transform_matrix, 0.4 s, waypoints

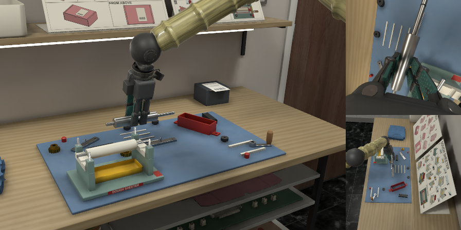R 638 -794 129, 9 -27 -96, -30 91 -29, 29. Base. Camera 748 290 562, -19 -91 -37, -98 19 3
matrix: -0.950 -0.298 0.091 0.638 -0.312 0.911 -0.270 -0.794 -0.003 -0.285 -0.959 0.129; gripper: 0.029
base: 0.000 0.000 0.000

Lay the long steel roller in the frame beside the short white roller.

matrix: -0.948 -0.267 0.172 0.666 -0.317 0.798 -0.512 -0.716 -0.001 -0.540 -0.842 0.176; gripper: 0.021
base: 0.000 0.000 -0.001
